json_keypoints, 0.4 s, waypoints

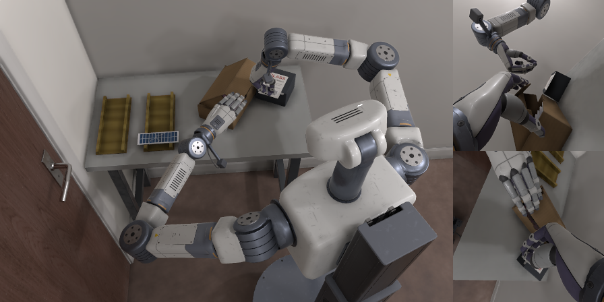R 545 -92 968, -17 -43 -89, 62 65 -43, 0, tips 16 43 123, 25 52 125, 6 50 125, -10 41 60, -22 41 55. L 557 47 913, 60 -56 -57, 1 72 -69, 96, tips 15 13 122, 21 -104 125, 4 -106 125, -13 -107 122, -28 -103 103. Base. Camera -284 435 2049, 52 -22 -83, -44 -90 -4
{"right": {"points": [565.5, -41.1, 1074.5, 538.4, -98.6, 972.2, 550.9, -85.6, 963.6], "thumb": [16.3, 43.4, 123.0], "index": [24.6, 51.8, 125.2], "middle": [6.2, 49.8, 125.1], "ring": [-10.3, 41.2, 60.0], "little": [-21.8, 40.5, 54.7]}, "left": {"points": [485.1, 114.1, 981.6, 557.5, 88.9, 872.6, 556.2, 5.1, 952.9], "thumb": [15.4, 12.8, 122.5], "index": [21.0, -104.2, 124.7], "middle": [3.9, -105.8, 125.3], "ring": [-12.8, -106.6, 122.0], "little": [-27.5, -103.1, 102.9]}, "base": [0.0, 0.0, 0.000]}

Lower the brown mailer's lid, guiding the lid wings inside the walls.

{"right": {"points": [588.9, -10.4, 1076.7, 547.1, -56.2, 973.4, 562.9, -47.3, 965.0], "thumb": [16.3, 46.5, 122.1], "index": [24.1, 49.6, 124.7], "middle": [6.2, 49.2, 124.8], "ring": [-10.5, 41.6, 59.3], "little": [-20.8, 40.7, 54.2]}, "left": {"points": [485.2, 114.3, 981.4, 557.6, 89.0, 872.6, 556.3, 5.5, 952.5], "thumb": [15.4, 12.6, 122.5], "index": [21.5, -105.3, 123.7], "middle": [4.6, -105.4, 125.1], "little": [-27.9, -103.9, 102.9]}}
